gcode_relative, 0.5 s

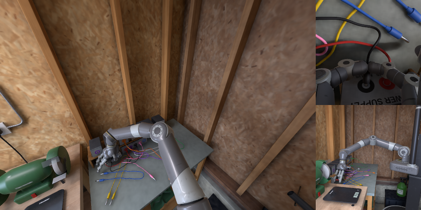R 576 464 32, -5 20 -98, -46 86 20, 0, tips 0 -13 158, 30 95 177, 0 8 161, -30 94 176. Base. Camera 30 147 846, 86 -9 -49, -11 -99 0

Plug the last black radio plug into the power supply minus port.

G91 G1 X-0.1 Y-0.6 Z3.2 A0.5 B-1.4 C0.3 S0.0
M100 (middle) 0.0 1.1 0.2
